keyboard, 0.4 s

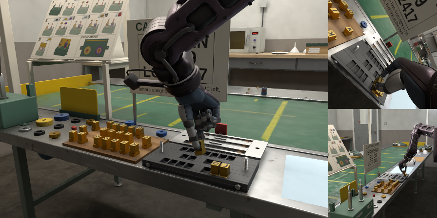R 64 182 464, 15 96 -22, 50 12 86, 5, tips 13 26 105, 13 50 106, 6 37 55, -8 34 50, -18 34 45. Base. Camera 242, 0 24 97, 100 1 0

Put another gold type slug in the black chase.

> d6 f3 s5 x5
